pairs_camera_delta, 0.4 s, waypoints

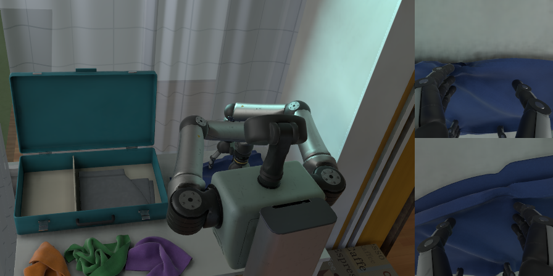R 75 121 2022, -12 79 59, 93 -12 36, 107, tips 0 -63 145, 23 61 147, 0 62 147, -23 61 147. L 121 214 1897, -12 80 59, -95 9 -31, 107, tips 0 63 145, 23 -62 147, 0 -62 147, -23 -62 147. Base. Camera 1320, 13 -80 -59

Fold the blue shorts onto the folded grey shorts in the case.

R: position x=-1 y=+9 z=+4 rotation rx=+0.0 ry=+0.1 rz=+0.0 grip=+1 thumb thumb_x=+0 thumb_y=+0 thumb_z=+0 index index_x=+0 index_y=+0 index_z=+0 middle middle_x=+0 middle_y=-1 middle_z=+0 ring ring_x=+0 ring_y=+0 ring_z=+0 | L: position x=-1 y=+8 z=+6 rotation rx=+0.1 ry=+0.0 rz=+0.0 grip=+1 thumb thumb_x=+0 thumb_y=+0 thumb_z=+0 index index_x=+0 index_y=+0 index_z=+0 middle middle_x=+0 middle_y=+0 middle_z=+0 ring ring_x=+0 ring_y=+0 ring_z=+0 | base forward=+0 left=+0 turn_left=+0.0
